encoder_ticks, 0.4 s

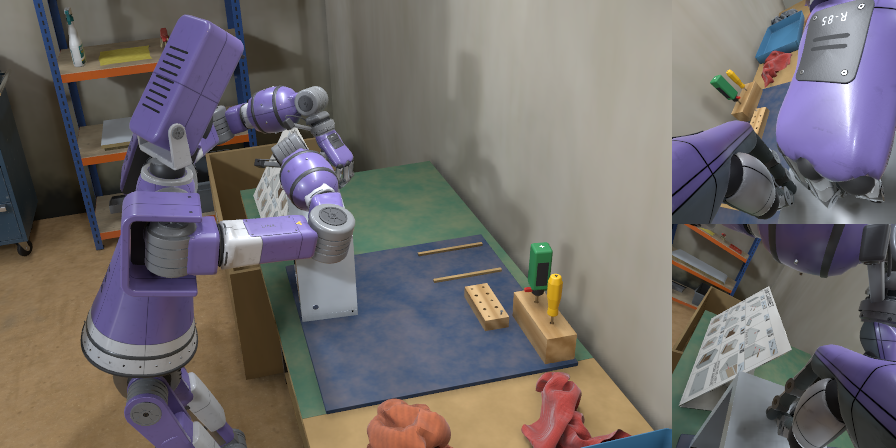R joints 92 -4 -79 100 53 -66 39, 344 269 1119, 6 15 -99, 41 90 17, 0, tips 14 46 118, 26 51 126, 3 48 124, -12 50 122. L joints 77 71 -50 107 97 -81 -23, 420 289 1119, -10 13 -99, -55 82 16, 0, tips 14 -47 123, 21 -54 126, 4 -50 125, -13 -51 122. Torso joints 514. Base. Camera 117 -1457 1999, 15 86 -49, 98 -21 -6
3093,2001,1152,3181,2647,1299,2489,0,14,46,118,26,51,126,3,48,124,-12,50,122,2919,2857,1483,3265,3154,1126,1789,0,14,-47,123,21,-54,126,4,-50,125,-13,-51,122,514,0,0,2048

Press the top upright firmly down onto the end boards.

3153,1940,1070,3070,2700,1443,2460,0,9,42,120,27,51,126,2,50,126,-12,51,122,2890,2884,1491,3188,3214,1123,1599,0,14,-45,122,22,-52,125,3,-50,125,-13,-51,122,514,0,0,2048
